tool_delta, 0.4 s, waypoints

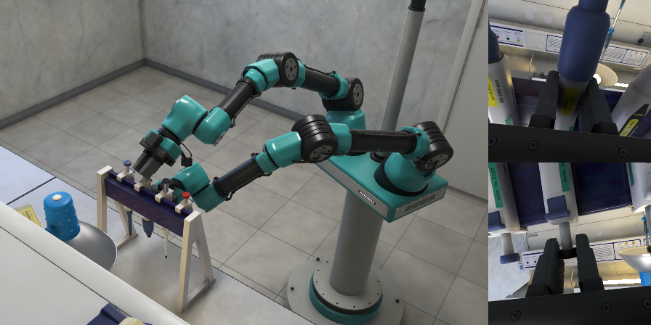R -230 779 1068, -57 57 -59, 72 0 -70, 17. L -227 916 1071, -58 0 -82, 82 -1 -58, 24. Camera 1118, 2 57 82, 100 -4 0

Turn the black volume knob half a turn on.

R500500499476500483483 L500500500499501500476
